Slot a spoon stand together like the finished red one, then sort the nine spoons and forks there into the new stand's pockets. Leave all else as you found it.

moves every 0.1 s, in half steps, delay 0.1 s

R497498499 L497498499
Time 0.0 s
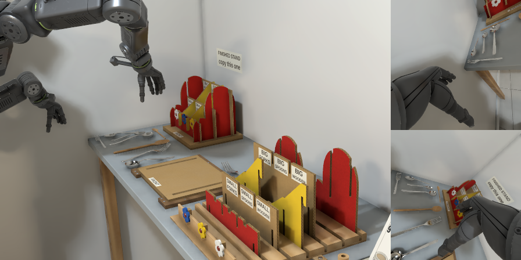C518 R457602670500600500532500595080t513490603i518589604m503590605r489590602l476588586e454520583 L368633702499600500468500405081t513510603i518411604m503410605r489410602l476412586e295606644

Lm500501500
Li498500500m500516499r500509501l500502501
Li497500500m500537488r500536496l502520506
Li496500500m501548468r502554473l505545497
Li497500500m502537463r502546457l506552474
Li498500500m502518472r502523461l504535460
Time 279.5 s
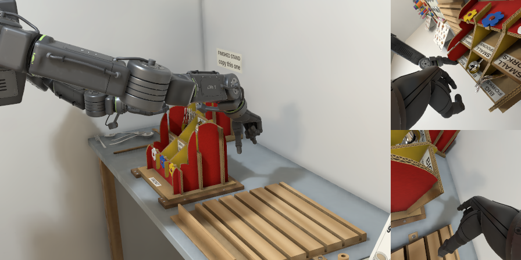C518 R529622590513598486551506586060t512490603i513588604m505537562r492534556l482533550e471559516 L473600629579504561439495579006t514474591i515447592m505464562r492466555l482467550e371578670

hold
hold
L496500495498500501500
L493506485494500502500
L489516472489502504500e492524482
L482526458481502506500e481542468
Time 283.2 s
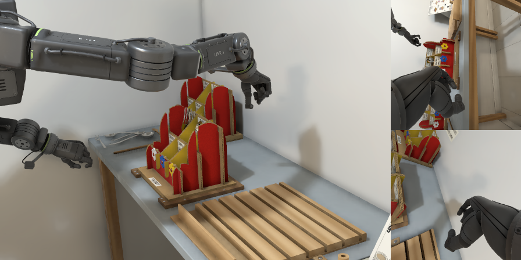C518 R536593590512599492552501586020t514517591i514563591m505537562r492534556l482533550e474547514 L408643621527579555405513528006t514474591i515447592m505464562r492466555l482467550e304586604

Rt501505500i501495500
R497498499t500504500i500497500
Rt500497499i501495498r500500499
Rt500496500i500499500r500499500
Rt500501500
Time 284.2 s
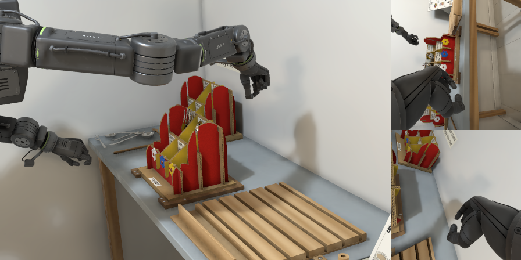C518 R535591601512599493549500587006t514525590i515551591m505537562r492534555l482533550e476545526 L406643628525579556404513525006t514474591i515447592m505464562r492466555l482467550e302586609

B519554542
B520559545
B521561547
B520561548
B519558547
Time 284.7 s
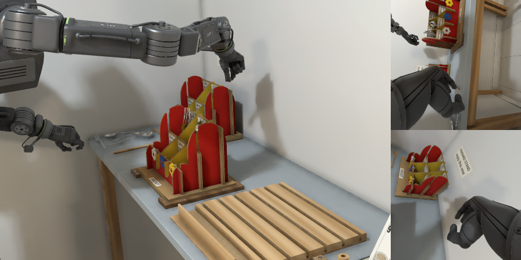C518 R524591654512599494536501593006t514526590i515553591m505536563r492534556l482533550e476545575 L392643662517579559402513511006t514474591i515447592m505464562r492466555l482467550e291586629

B518554543
B517547537
B514539530
B510529523
B507518514
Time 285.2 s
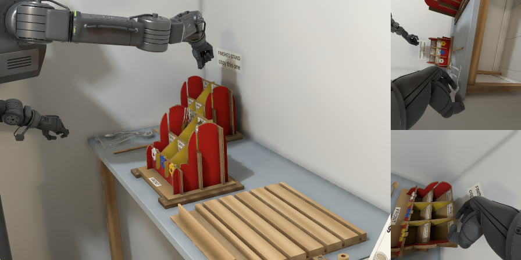C518 R501591713514599496520501598006t514526590i515553591m505537563r492534556l482533550e468545620 L369644699507579560401513494006t514474591i515447592m505464562r492466555l482467550e277586646

hold
L502498493
hold
hold
hold
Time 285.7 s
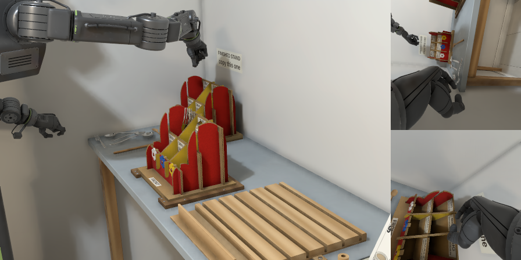C518 R497591720513599497517501599006t514526590i515553591m505537563r492534556l482533550e466545627 L366643703506579561401513492006t514474591i515447592m505464562r492466555l482467550e275586649

R492502501
R473524484499494504500
R452548465497488509500
R433570453496480514500
R421582448494476515500
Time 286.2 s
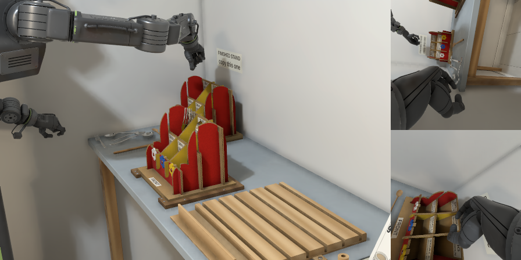C518 R495594719512599497515501599006t514526590i515553591m505537563r492534556l482533550e467548625 L366643703506579561401513492006t514474591i515447592m505464562r492466555l482467550e275586649

R414588451495474516500
R411590454498472518500
R409592461498468518500
R408592465499466517500e487544479
R406594472499462517500
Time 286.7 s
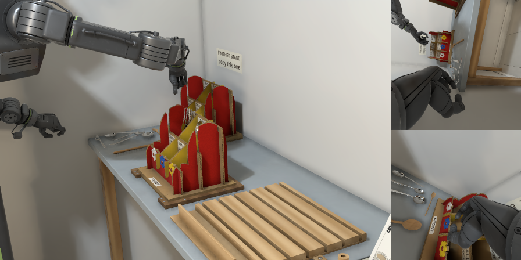C518 R475614708501600495493505600006t514526590i515553591m505537563r492534556l482533550e467558614 L366643703506579561401513492006t514474591i515447592m505464562r492466555l482467550e275586649

R408596478501460516500
R412598483501458516500
R418596489503460516500
R441594493502470512500
R463586496502482506500
